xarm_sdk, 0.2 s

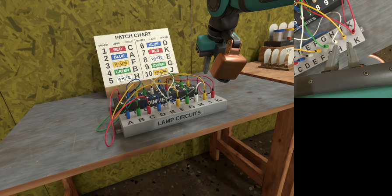R 368 -114 177, 40 -23 -89, -50 -87 0, 18. Camera 4 355 312, 81 -46 -36, -53 -84 -11
arm.set_servo_cartesian([368.4, -113.9, 176.7, 179.8, -27.7, -29.7])
arm.set_gripper_position(141)

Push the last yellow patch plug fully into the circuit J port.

arm.set_servo_cartesian([364.8, -111.4, 190.0, 179.8, -24.8, -29.9])
